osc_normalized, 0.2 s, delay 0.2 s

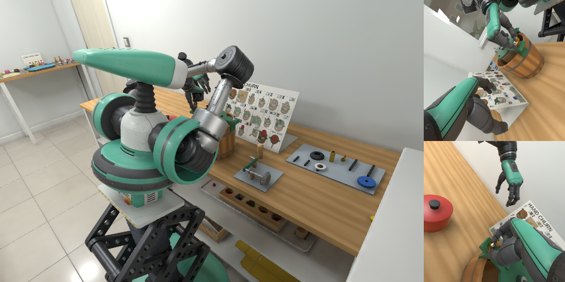R 444 173 215, 2 0 -100, 92 39 2, 6, tips 13 33 124, 16 63 125, 7 45 62, -10 43 56, -22 41 51. L 628 284 223, 23 -29 -93, 27 94 -23, 76, tips 16 -1 124, 24 -93 126, 6 -92 125, -10 -40 66, -21 -39 60. Base. Camera -267 -662 669, 60 61 -52, 68 -73 -9

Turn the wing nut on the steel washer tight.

[0.016, -0.029, 0.195, 0.000, -0.007, -0.011, 0.78, 0.000, -0.024, 0.001, 0.000, 0.014, 0.000, 0.000, 0.000, 0.000, 0.000, 0.000, 0.000, 0.000, 0.000, 0.000, 0.000, 0.000, 0.000, 0.000, 0.000, 0.000, -0.59, 0.000, 0.000, 0.000, 0.000, 0.000, 0.000, 0.000, 0.000, 0.000, 0.000, 0.000, 0.000, 0.000, 0.000, 0.000, 0.000, 0.000, 0.000]
